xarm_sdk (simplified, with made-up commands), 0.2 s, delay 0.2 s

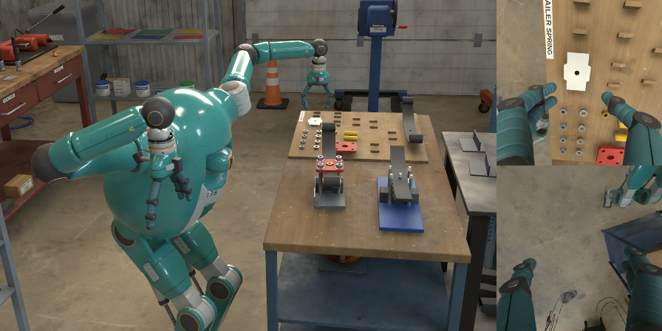R 269 -459 232, 0 0 -100, 0 100 0, 126, tips 0 -75 146, 12 74 147, -12 74 147. L 211 726 102, -2 -1 -100, 95 30 -2, 67, tips 0 43 146, 12 -41 147, -12 -42 147. Base. Camera 990 -1467 886, -41 81 -41, 90 43 -4
right.set_servo_cartesian([269.0, -459.4, 232.0, 179.9, 0.0, 179.9])
right.set_gripper_position(850)
right.move_thumb(0.0, -74.9, 145.6)
right.move_index(11.5, 73.7, 146.7)
right.move_middle(-11.5, 73.6, 146.7)
left.set_servo_cartesian([210.5, 725.7, 101.7, -178.7, 0.0, 107.2])
left.set_gripper_position(451)
left.move_thumb(0.0, 42.6, 145.7)
left.move_index(11.5, -41.4, 146.6)
left.move_middle(-11.5, -41.5, 147.0)
base.move(0.0, 0.0, 0.0)

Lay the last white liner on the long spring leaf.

right.set_servo_cartesian([269.2, -459.4, 231.9, 180.0, 0.0, 179.9])
right.move_index(11.5, 73.6, 146.8)
left.set_servo_cartesian([192.7, 742.2, 72.4, -178.7, -0.4, 106.2])
left.set_gripper_position(449)
left.move_thumb(0.0, 42.6, 145.9)
left.move_index(11.5, -41.4, 146.9)
left.move_middle(-11.5, -41.9, 147.0)
base.move(0.0, 0.1, 0.0)
